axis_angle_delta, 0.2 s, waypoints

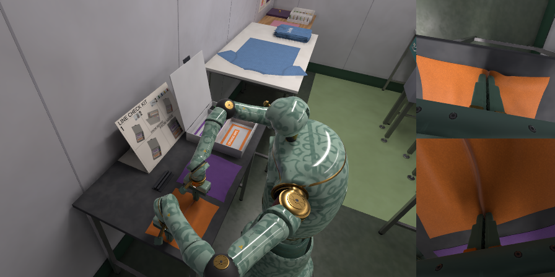R 464 107 814, 1 0 -100, 96 -27 1, 2. L 514 316 814, -2 1 -100, 96 -27 -2, 2. Base. Camera 315 759 1765, 13 -74 -66, -97 -22 6

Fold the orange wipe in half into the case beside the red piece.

right position: 0.0 0.0 7.0; rotation: -0.87 -0.35 0.35 0.4; gripper: 0.0
left position: 0.0 0.0 7.0; rotation: -0.57 -0.82 -0.04 0.1; gripper: 0.3
base: 0.0 0.1 0.0
